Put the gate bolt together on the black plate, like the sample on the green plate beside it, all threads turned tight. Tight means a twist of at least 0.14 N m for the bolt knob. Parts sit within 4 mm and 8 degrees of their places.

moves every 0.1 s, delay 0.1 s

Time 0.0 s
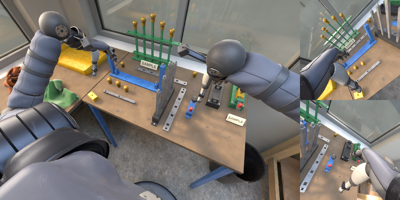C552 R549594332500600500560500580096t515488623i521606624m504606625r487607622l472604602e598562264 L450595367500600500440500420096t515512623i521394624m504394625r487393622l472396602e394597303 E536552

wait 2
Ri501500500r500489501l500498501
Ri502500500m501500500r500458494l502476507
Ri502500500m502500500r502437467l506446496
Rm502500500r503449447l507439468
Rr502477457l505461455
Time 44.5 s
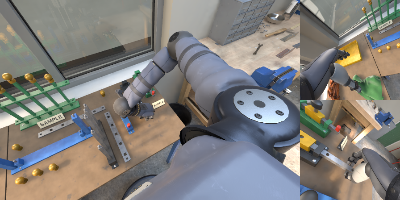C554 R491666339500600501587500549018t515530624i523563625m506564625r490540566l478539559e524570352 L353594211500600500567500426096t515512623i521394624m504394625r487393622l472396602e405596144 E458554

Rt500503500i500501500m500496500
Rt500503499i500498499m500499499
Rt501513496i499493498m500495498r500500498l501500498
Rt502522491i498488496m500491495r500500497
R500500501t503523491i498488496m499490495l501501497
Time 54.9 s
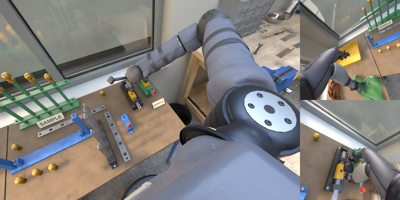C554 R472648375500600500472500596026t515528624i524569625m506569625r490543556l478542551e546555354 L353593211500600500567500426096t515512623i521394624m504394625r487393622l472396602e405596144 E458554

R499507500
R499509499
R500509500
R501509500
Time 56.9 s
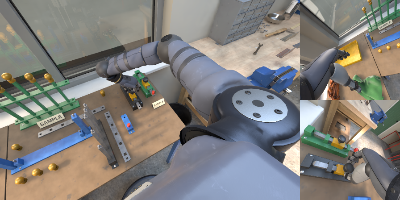C554 R471654374499600500599501515026t515528624i523568625m507569625r490543556l478542551e515572349 L353593211500600500567500426096t515512623i521394624m504394625r487393622l472396602e405596144 E458554

R501500501500552501500
R501501501500551500500
R501500500500551500500
R501500500500551500500
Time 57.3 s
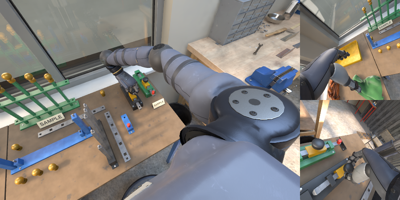C554 R471654374500600500580500440026t515528624i523568625m507568625r490543556l478542551e508578345 L353593211500600500567500426096t515512623i521394624m504394625r487393622l472396602e405596144 E458554

R500501501500551500500
R501501501501552500500
R501501501501552501500
R500501501501552501500
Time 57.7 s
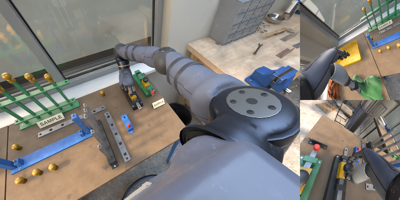C554 R472654374501600500514500401026t516528624i523568625m507568625r490543556l478542551e515580347 L353593211500600500567500426096t515512623i521394624m504394625r487393622l472396602e405596144 E458554

R500500501500551501500
R500500501500551501500
R500500500501552500500
R500500500501551500500
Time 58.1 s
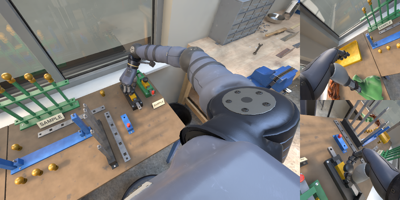C554 R471655375500600500440500420026t516528624i523568625m507568625r490543556l478542551e539582349 L353593211500600500567500426096t515512623i521394624m504394625r487393622l472396602e405596144 E458554

R500500500500547501500e543487495
R500500500500543501500
R499500500500538501500
R499500500500532501500
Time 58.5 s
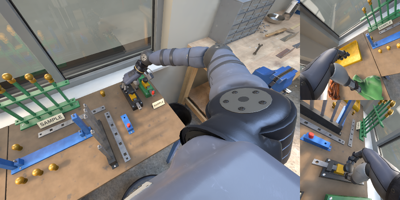C554 R472655375501600500402501479026t516528624i523568625m507568625r490543556l478542551e558578347 L353593211500600500567500426096t515512623i521394624m504394625r487393622l472396602e405596144 E458554

R499500500500522501500e507489501
R499500500500511500500
hold
hold
